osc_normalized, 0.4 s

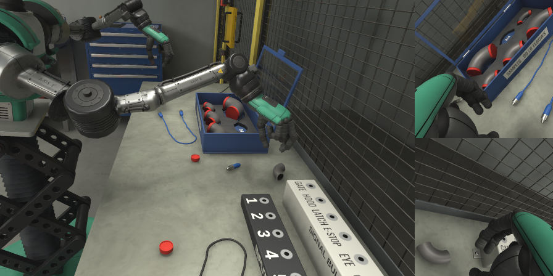R 692 -405 119, 9 -6 -99, 77 -63 11, 27, tips 15 25 124, 24 68 125, 6 68 125, -10 40 66, -21 39 60. L 466 170 199, 1 0 -100, -91 42 -1, 32, tips 15 -23 125, 24 -71 125, 6 -70 125, -10 -40 66, -22 -39 60. Base. Camera 335 -1001 462, 25 86 -45, 96 -26 5

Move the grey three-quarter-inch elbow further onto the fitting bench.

[-0.002, 0.000, -0.002, 0.000, 0.000, 0.000, 0.43, 0.000, 0.000, 0.000, 0.000, 0.000, 0.000, 0.000, 0.000, 0.000, 0.000, 0.000, 0.000, 0.000, 0.000, 0.000, -0.005, 0.000, -0.002, 0.005, -0.003, 0.000, 0.33, 0.000, 0.000, 0.000, 0.000, 0.000, 0.000, 0.000, 0.000, 0.000, 0.000, 0.000, 0.000, 0.000, 0.000, 0.000, -0.050, -0.227, 0.160]
